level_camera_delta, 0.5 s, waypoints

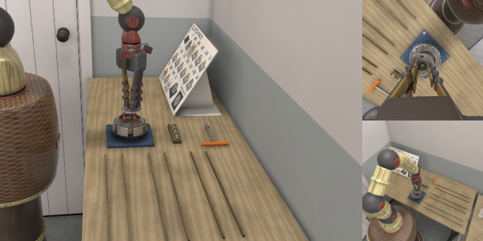R -134 585 1323, 0 100 0, -82 0 57, 24. Base. Camera 1544, 3 44 90, 100 -6 0

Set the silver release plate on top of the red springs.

R494521511501500501494 B500500500
